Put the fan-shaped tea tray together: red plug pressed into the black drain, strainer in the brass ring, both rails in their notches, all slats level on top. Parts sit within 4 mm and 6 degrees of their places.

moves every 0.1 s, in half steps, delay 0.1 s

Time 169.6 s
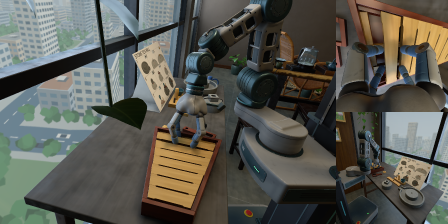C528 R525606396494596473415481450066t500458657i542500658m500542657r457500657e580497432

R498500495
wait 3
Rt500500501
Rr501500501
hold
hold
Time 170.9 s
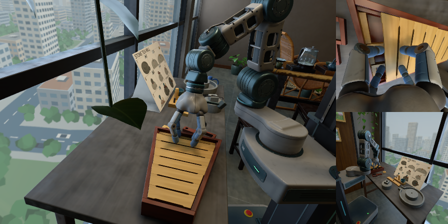C528 R525602396495597477416483449052t500466658i536500658m500536658r458500658e583497432

R501488545529520491500t500506500m500492500
R508498584527536491500t500506500i495500500m500494500
R516500614521550490500t500502499i499500499m500498499r502500499
R521500635513558494500t500505498i494500498m500494497r508500498
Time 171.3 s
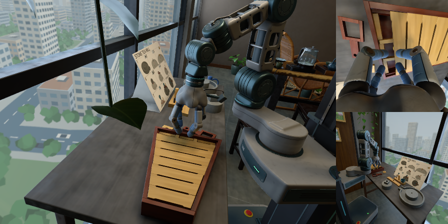C528 R526599409498600496406497465033t500475658i527500658m500527658r458500658e586496433

R522502640506562496500t500501500i497500500m500497500r506500500
R520500639503564499500r511500500
R518500638503564499500r510500501
R517500640502562501500r512500500
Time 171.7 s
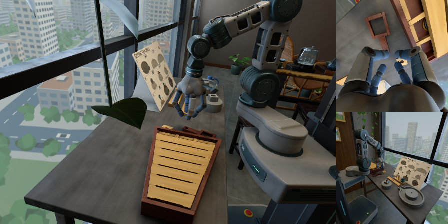C528 R530599442500600500401500516028t500477658i524500657m500524658r468500657e591496437

R517500640502562501500t500502499i496500499m500496499r501500499
R517500640502562501500t500500499i499500500m500499500r505500500e491506537
R518500638503562499500t500499500
R518502638502562501500t500499500i502500500m500501500
